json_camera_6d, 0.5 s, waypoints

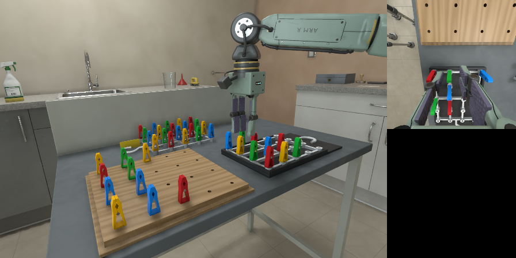R 141 -4 573, 4 96 27, -50 -22 84, 34. Camera 281, -4 -96 -27
{"arm": {"position": [0.141, -0.004, 0.573], "rotation": [-0.864, 0.173, -0.473, -0.502, -0.217, 0.837], "gripper": 0.034}}

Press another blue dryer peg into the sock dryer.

{"arm": {"position": [-0.026, 0.026, 0.488], "rotation": [-0.864, 0.167, -0.475, -0.502, -0.218, 0.837], "gripper": 0.034}}
